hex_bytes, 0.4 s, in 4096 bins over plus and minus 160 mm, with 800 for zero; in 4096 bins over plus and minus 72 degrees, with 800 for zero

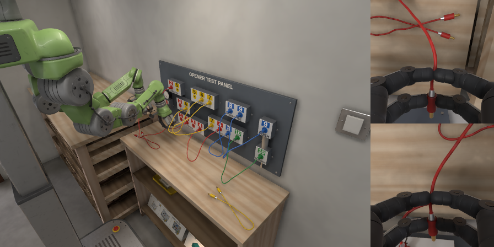R -134 694 1127, 21 98 -1, -62 14 78, 0, tips 18 -8 130, 18 5 130, -18 11 129, -18 -12 130. L -282 647 1235, 8 99 7, -65 0 76, 0, tips 18 7 130, 18 -5 130, -18 -12 129, -18 11 129. Base. Camera 805, -3 51 86, 100 6 0

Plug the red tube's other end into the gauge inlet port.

72180D85E7FB801803FFF8008008008008008008008008008008008007428017E7800800800FFF800800800800800800800800800800800800800800800
